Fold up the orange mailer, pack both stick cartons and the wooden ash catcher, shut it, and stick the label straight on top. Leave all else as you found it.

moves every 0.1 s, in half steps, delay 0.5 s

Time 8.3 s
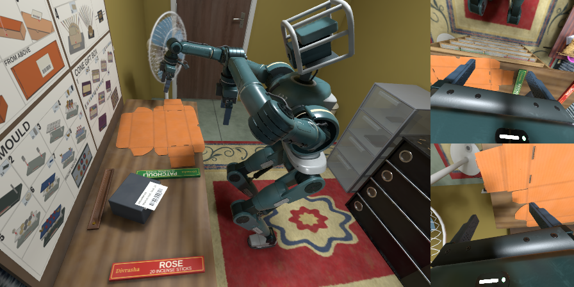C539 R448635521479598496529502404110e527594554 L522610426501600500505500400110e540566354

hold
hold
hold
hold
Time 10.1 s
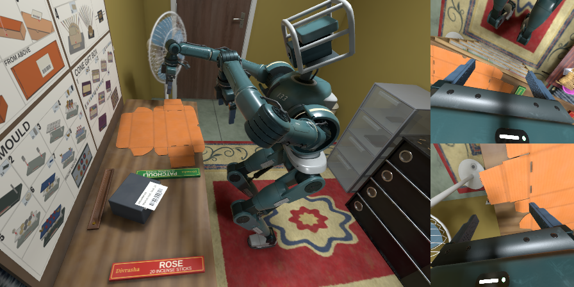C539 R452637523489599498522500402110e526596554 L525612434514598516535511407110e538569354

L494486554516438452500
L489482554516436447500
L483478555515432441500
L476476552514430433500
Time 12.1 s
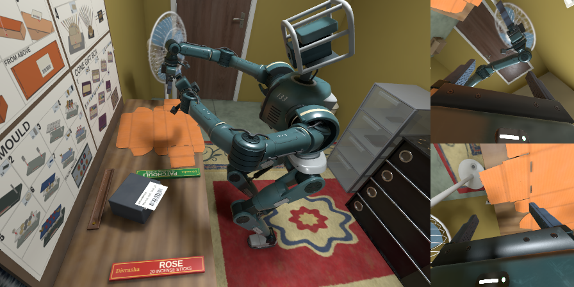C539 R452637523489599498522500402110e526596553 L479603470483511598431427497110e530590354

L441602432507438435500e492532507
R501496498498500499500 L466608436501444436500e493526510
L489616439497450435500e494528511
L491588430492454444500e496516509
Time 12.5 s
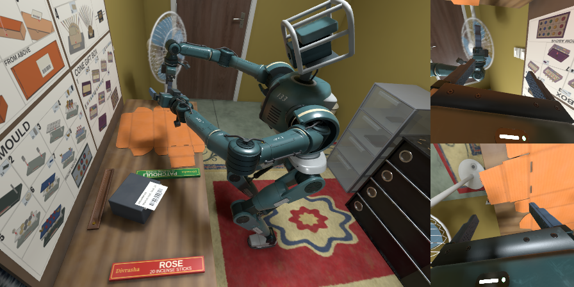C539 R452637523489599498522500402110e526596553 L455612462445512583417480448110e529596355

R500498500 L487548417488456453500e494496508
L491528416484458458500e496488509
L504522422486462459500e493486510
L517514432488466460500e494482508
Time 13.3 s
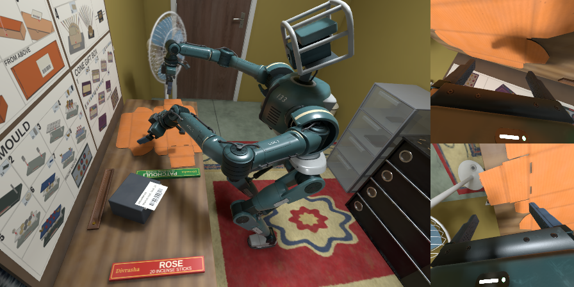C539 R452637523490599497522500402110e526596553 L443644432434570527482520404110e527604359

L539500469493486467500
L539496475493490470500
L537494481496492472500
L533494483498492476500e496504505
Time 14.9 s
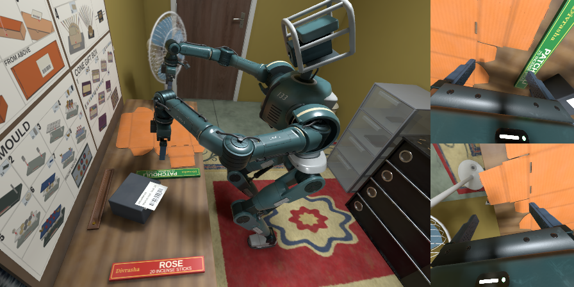C539 R452637523490599497522500402110e526595553 L464645410490599498522500403110e525598362

R479524491500500500460 L500514497499500502460
R480522493500500500468 L500512500499500502467
R480524490500500500460 L500514503500500500460
R480524493 L500512500
R480524493502498501461 L500512500500500500460
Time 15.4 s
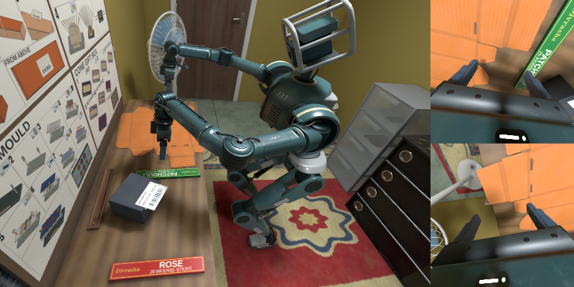C539 R450640522490599497522500402096e525596552 L464646410490599498522500403096e525599362

R480522493 L500512500
R479522491500500500463 L500514500500502500462
R480524493 L500514500
R482526494500500500472 L500514500500500500472
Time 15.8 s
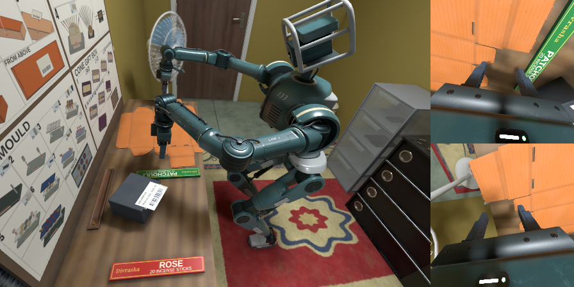C539 R446645520490599497522499402060e522598547 L464649410490599498523500403060e526600361

R485530493 L500520500
R488532493 L500528500
R492540497 L498538499
R497540500 L498540499
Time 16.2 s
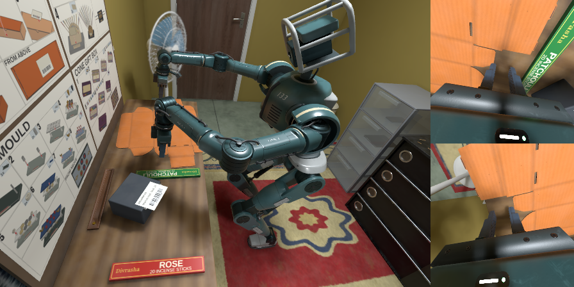C539 R441649519490599497523500403024e520599542 L464652409490599498522500402024e526601361

R499526502 L500526500
L500518500
R500512500
hold
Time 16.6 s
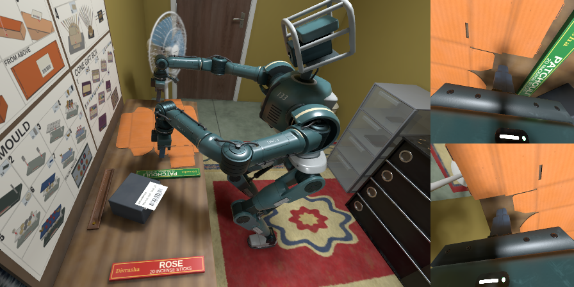C539 R439656517490599497523500403000e518602537 L463656410489599498522500402000e526603361

R501512498
R504510491 L500514507
R510508480 L501512516
R513506470 L499508524
R513504467 L498504529
R508504476 L497504523
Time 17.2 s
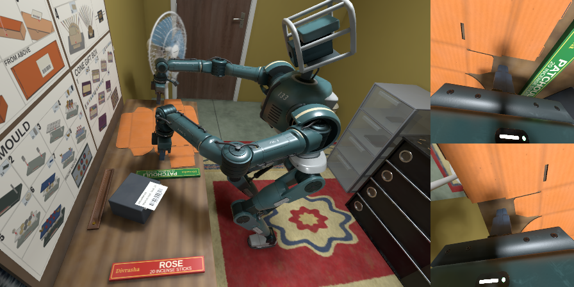C539 R439659517489599497523500403000e517604536 L463659409489599498522500402000e526605361

R505502486 L499502512
R503492492 L500492507
R502480491 L500480510
R503472487e497480498 L499472514
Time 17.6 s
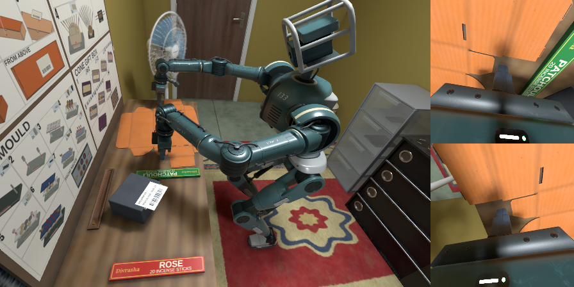C539 R440659515489599498522501403000e518605537 L463659410489599496523499403000e525605363

R503472480 L498472519
R507476468 L494474528
R510478457e499494494 L491476541e487482530
R513486447e496496489 L488484552
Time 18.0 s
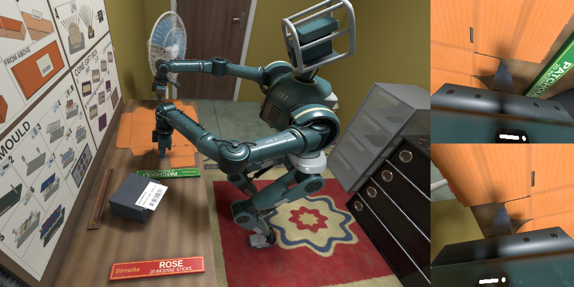C539 R441659513490599498522501403000e518605538 L463659413490599497522499403000e525605364

R514500443e493498487 L488498556
R511514446 L487514553
R510508457 L489510544
R510512460498500499500 L491512541
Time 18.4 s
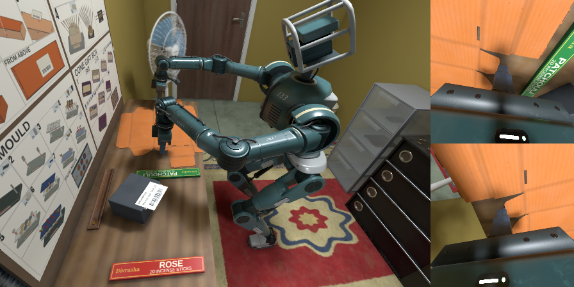C539 R441653511489599499522501402000e518601537 L463653414490599496523498403000e524603366

R509518462 L491520536500500500500
R506528472 L493528525
R505532481 L497532518
R500524493 L497524508
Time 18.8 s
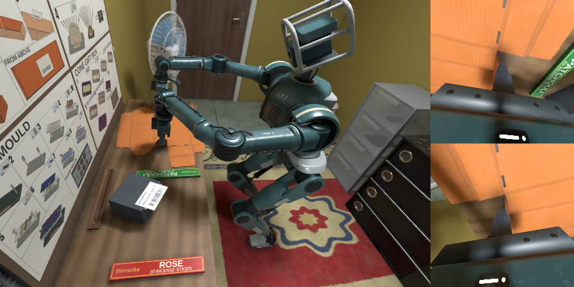C539 R443651502490599498523501403000e517600535 L461651424490599497522499402000e521601374

R503510500 L499510504
R513506513498504499500 L502508514500504500500
R525506527498508499500 L505508526500508500500
R531508539500510500500 L509508537500510500500
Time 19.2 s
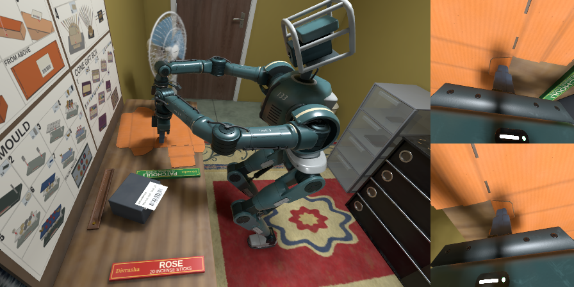C539 R445655494490600498523500403000e516602533 L459655431490599497522499402000e519603381

R531506539500510500500 L509508537501510498500
R531506539500510497500 L511508536501512498500
R529506535500508497500 L510508533501510498500
R519506525501506498500e512498524 L507508523500506500500
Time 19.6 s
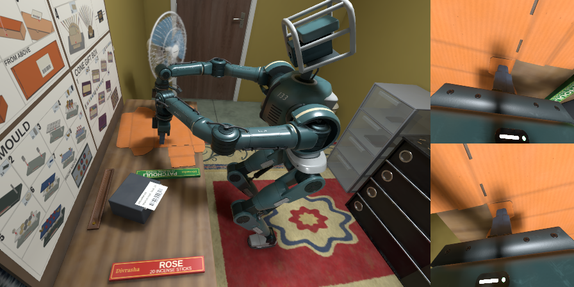C539 R446657494490599497522500402000e517604534 L459657433489599497522499402000e519604383

R509504512e506490512 L503504510
R501486508e502486504 L501488498e499490494
R499468514 L502468491
R495458526 L503458477
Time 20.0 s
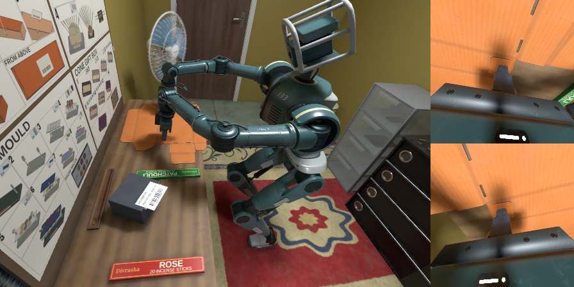C539 R452657501489599498515499401000e521605544 L461657440489599498514499401000e518604386

R495464536 L506466462
R493478545 L505478454
R500484546501500498500 L512482454501500498500
R540490523501500488500 L549490475501500488500
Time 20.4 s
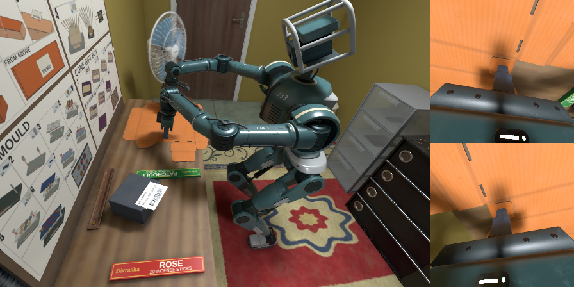C539 R455657504490599499512500401000e523603548 L462657442489599498512499401000e518604388

R576494495502500481516 L586498500503500482500e510502460
R572500472502500484500 L595504524507498498500
R546504457502500491529 L586510535509496522500
R525508444 L580516543512496534500
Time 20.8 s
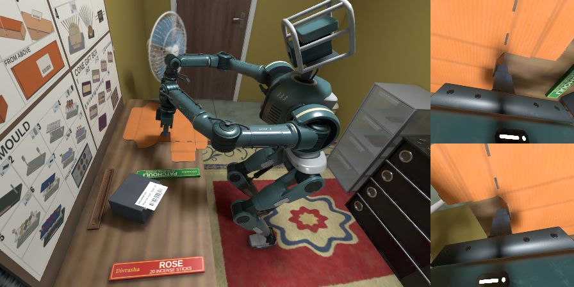C539 R454650511490600498512500401000e524600551 L463650435489599498512499401000e519600381

R514506438500500500528 L578516549512496537500
R510506434500500500500 L577514551512494537500
R509506436498500499526 L577516551511494536500e498512506
R509506436 L576516548511496536500e492512524
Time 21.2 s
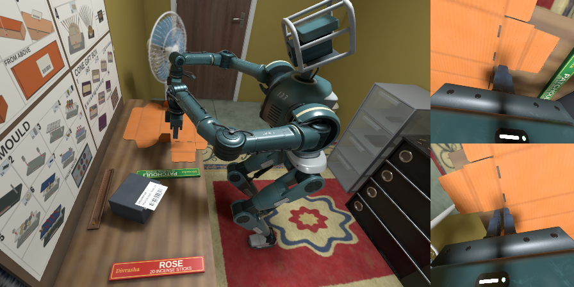C539 R465648512499600499512500401013e527600555 L477648434494600501512501401000e522601371

R509506436500500500525e481494465 L577516551511496536500
R509506436500500500500 L576516548512494537500
R509504436500500500526 L570514546511494536500
R509508436 L547510531506496522500
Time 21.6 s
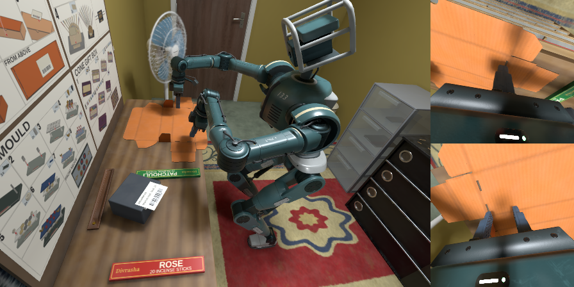C539 R469649500500600500512500401049e524601551 L493651443468594508514513402000e524604365

R506506442
R503504462
L498500499500502500500
R500500500
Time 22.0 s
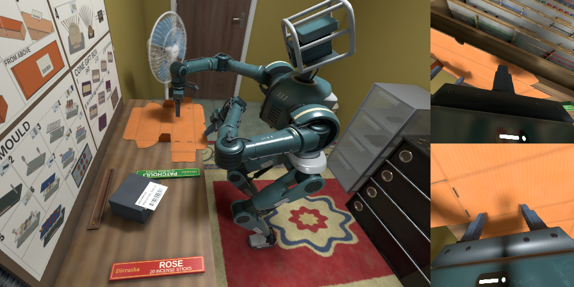C539 R470650486501600500512500401083e520600543 L510654453444582514512525404000e522608372

L500500500500500500500
R501504498 L498506499500498503500
R503526500 L488542499499496514500
R506548502 L478572499496494525500e502536524
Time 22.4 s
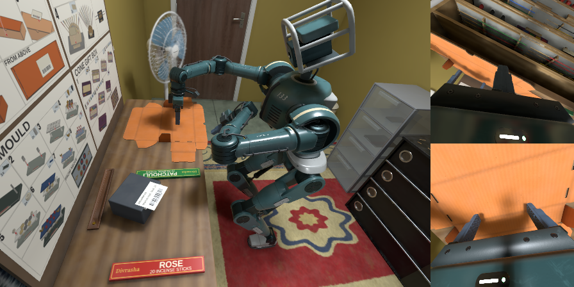C539 R472651475501600500512500401100e517601535 L516656456436575515511529405000e520611379

R503552502500502500500 L469546501497496520500e499516517
R502538501 L465498503e499490502
R500524500 L472470501e499480492
L483464499e498474493
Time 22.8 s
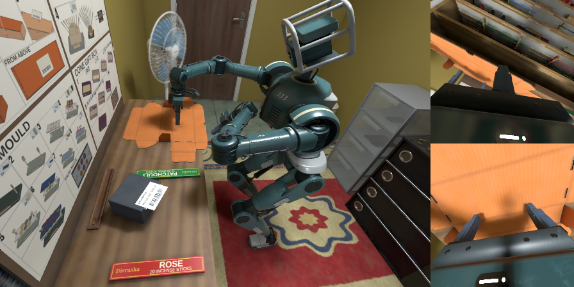C539 R472652475500600500512500401100e517601535 L515656456435575515511529405000e520611379

L486462499e498476493
R502524501 L478460499
L471460498500500500500
L464464498501500498500
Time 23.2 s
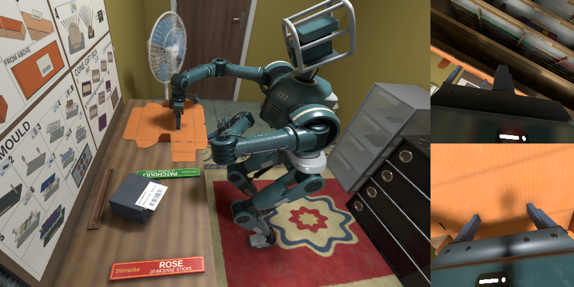C539 R472658475499600501511501401100e517605536 L510664457426566512510529405000e520615382

L458468498502502494500
L457472500503502490500
L455478503504504485500
L452484504502504484500
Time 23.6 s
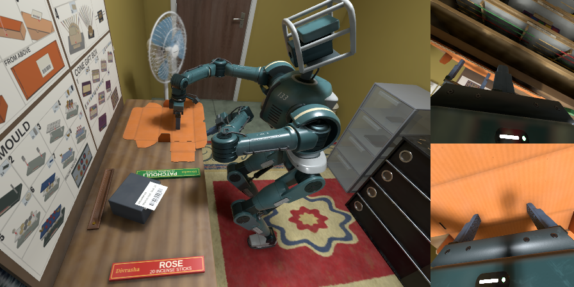C539 R472658475499600501510501401100e517604535 L508657456427567512510529405000e520610380

L450492502503506482500e505484484
L452500501503506482500
L453510499503504482500
L456518499503504482500
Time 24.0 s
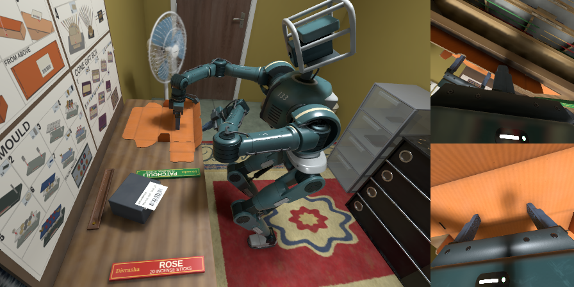C539 R472658475499600501510501401100e517605535 L502651456431571514510529405000e521606376

L457522497501506483500
L460522497502506484500
L471514498502502491500
hold
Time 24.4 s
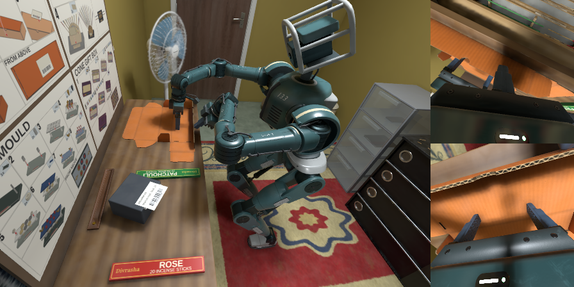C539 R472658475499600501510501401100e517605535 L494649457442579518510529405000e521604372

L487512497
hold
hold
hold
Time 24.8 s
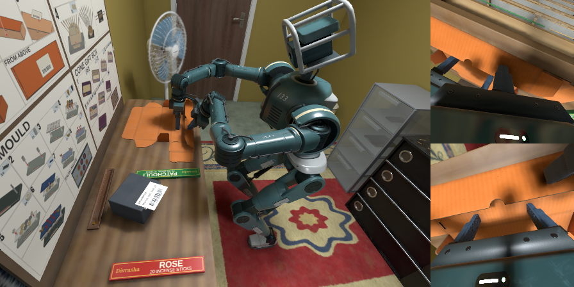C539 R472658475499600501510501401100e517605535 L487652457453586521510529405000e522605371

hold
hold
hold
hold
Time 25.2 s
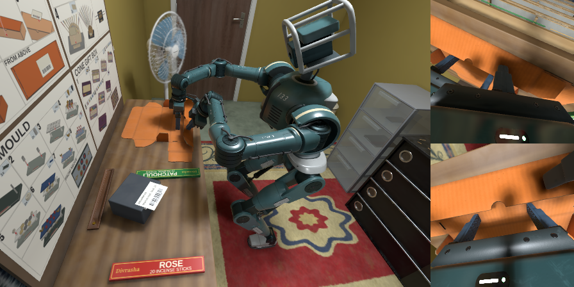C539 R472658475499600501511501401100e517605535 L486652457454586522510529405000e522605371

hold
hold
hold
hold
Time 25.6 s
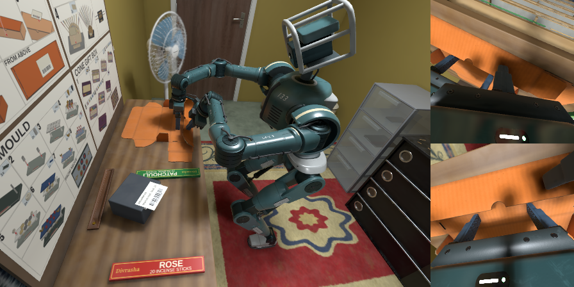C539 R472658475499600501511501401100e517605535 L486652457454586522510529405000e522606371

hold
hold
hold
hold
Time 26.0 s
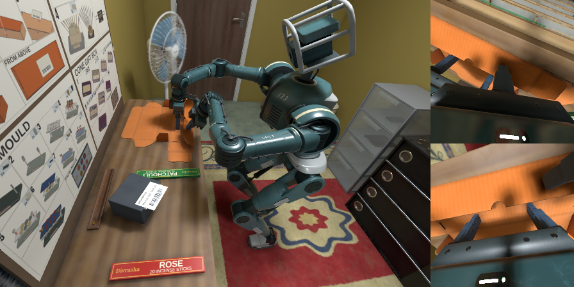C539 R472658475499600501511501401100e517605535 L486653457454586522510529405000e522606371

hold
hold
hold
hold
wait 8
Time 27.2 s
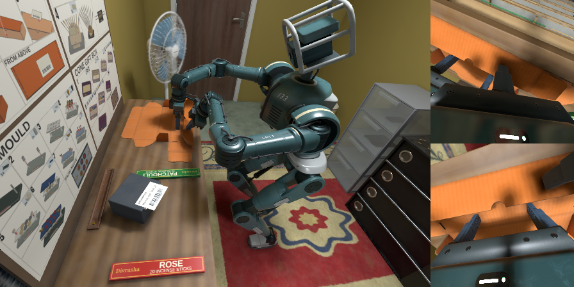C539 R472658475499600501511501401100e517605535 L486653457454586522510529405000e522606371

hold
hold
hold
hold
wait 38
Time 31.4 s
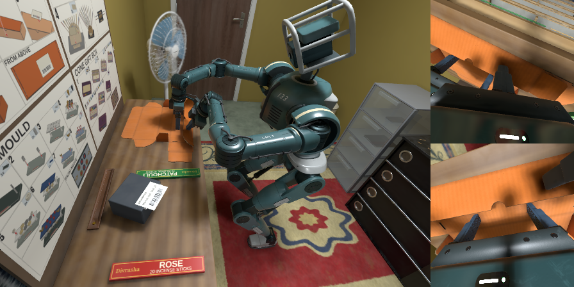C539 R472658475499600501511501401100e517605535 L486653457454586522510529405000e522606371

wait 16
L512490497497498513500
L536476495497498528500
R504524501 L556480492495496529500
L560496488494494521500e498490506
L549504479489498502500
L534506468483502482500
R504522501 L525508461482504471500
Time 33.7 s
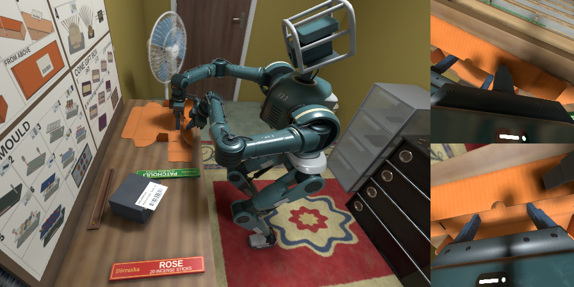C539 R472658475499600501511501401100e517605535 L487652457451585521509529405000e522605371

R504518501 L522508461481506468500
L519506459481506468500
L516506459484504468500
L512508458489502464500
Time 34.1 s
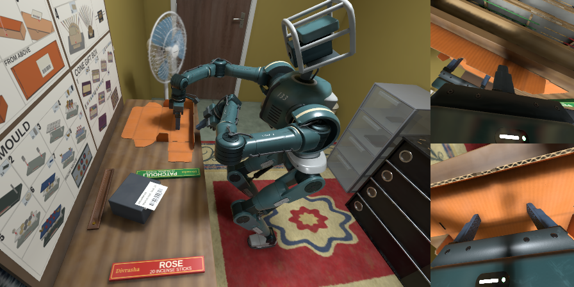C539 R472658475499600501511501401100e517605535 L498649454439578516508526404000e522603371

L506508459492502464500
L502508461495502464500
L496510462494500465500
L471508465497500478500e504498491
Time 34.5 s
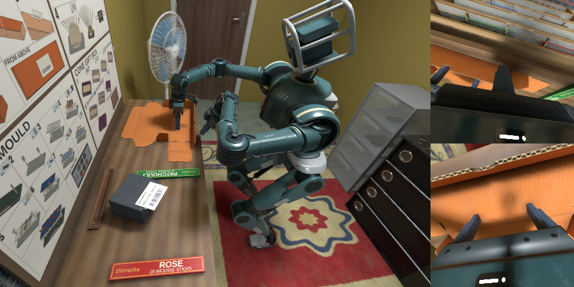C539 R472658475499600501511501401100e517605535 L503650445457590506508511401000e523600367

L445506473499500492500
L432502483
L436502499
L443502519
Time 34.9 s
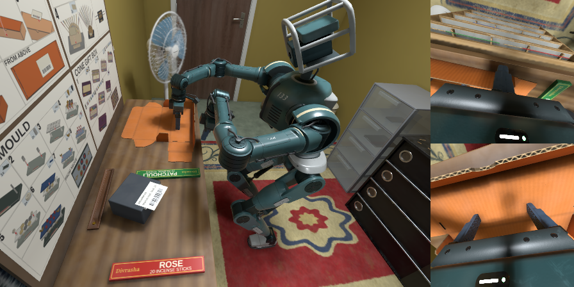C539 R472658475499600501511501401100e517605535 L505651437481598501507502400000e525600362

L452500536
L469500557
L489498567
L510500563
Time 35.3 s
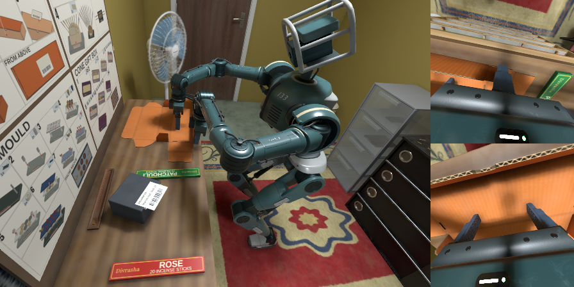C539 R472658475499600501511501401100e517605535 L496652431492600499508500400000e526600361

L523500553
L518502526
hold
L500502500
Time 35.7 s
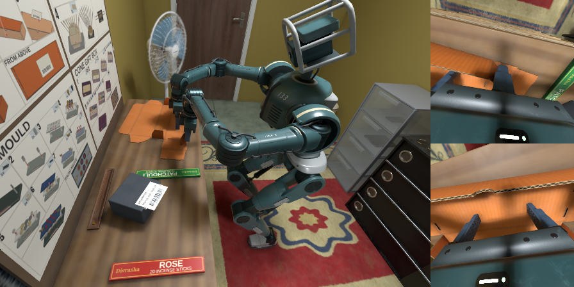C539 R472658475499600501510501401101e517605536 L487653437492600498508499400000e522601370

L497498500
L491478496507500500500
L482456491516500502500e509482472
L487444487519500502500
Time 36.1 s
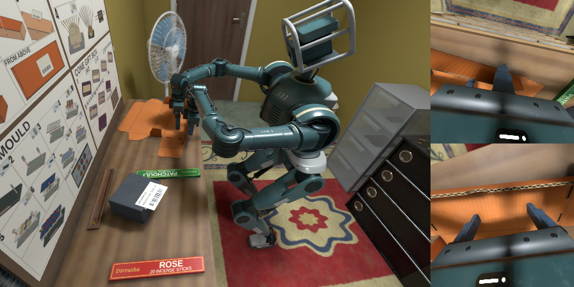C539 R472658475499600501511501401101e517605536 L490652446491600499508499400000e520601376

R504514498 L493442490519500502500
R498492506497502498500 L499464494
R492468517497506498484
R494450538 L502498501
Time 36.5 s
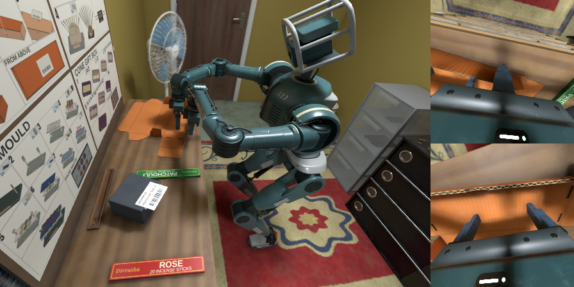C539 R472658475499600501511501401101e517605536 L489651446491600501508501400000e520600375

R503450552498502499473 L498500503500500500517
R510454560 L488504516495500496500
R510458560500500500475 L476508532488500493530
R511460561e525478547 L471508541483502492500
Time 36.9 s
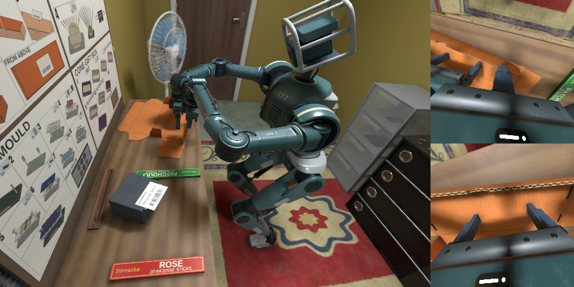C539 R472658475500600501511501401100e517604536 L488640444490599513508513401000e522597369

R512462560500500500477e526480545 L471508541485500493529
R522468560500500503500e534488554 L474514538489500494500
R534480561499500504477e539496558 L477524537494500495528
R544486561501500506500e550498566 L482530537497500498500
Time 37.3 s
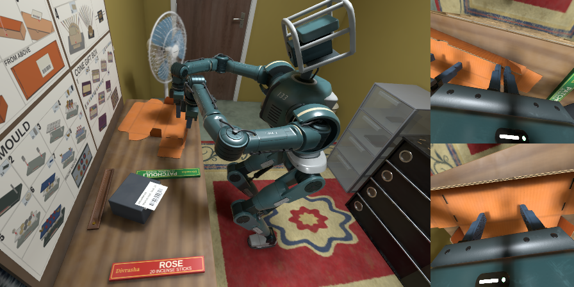C539 R472648485501600500508500400069e520600543 L487640445491599511508512401013e522597371

R551494559501500506482e556502565 L485536536498500499527
R560500560501500506500e565502567 L486538535
R567506564499500504487 L485538533501500498524
R574506564499500504500 L486538532501500498500
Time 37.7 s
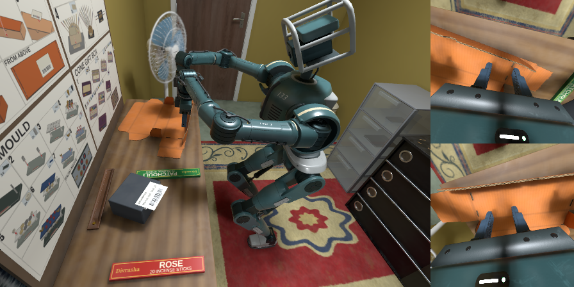C539 R475640498500600500508500400038e526597553 L481642454496600501508501400049e518595388

R571516559499500504500 L488540529500500497500
R541552532 L493544520
R510582503 L496542509
R497564490 L497528500
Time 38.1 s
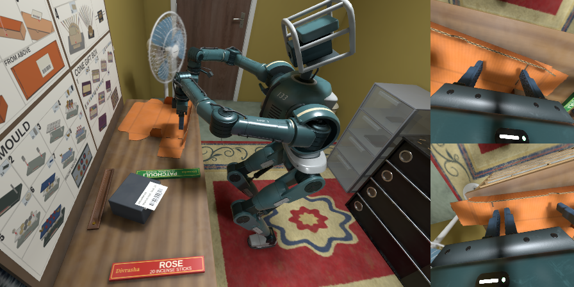C539 R486639511495600500508500400011e538597567 L477649462498600499508499400085e518599398

R496526495
hold
hold
hold
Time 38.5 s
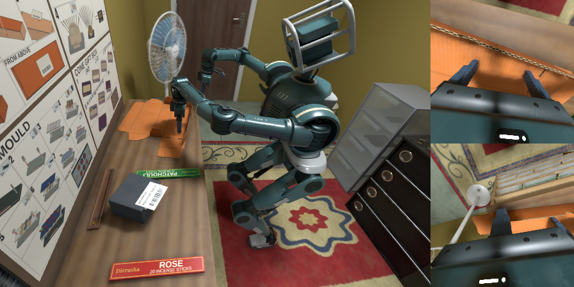C539 R499643522491600499508499400000e554599578 L475658468500600499508499400100e519603407

hold
R494500501
hold
R494502501
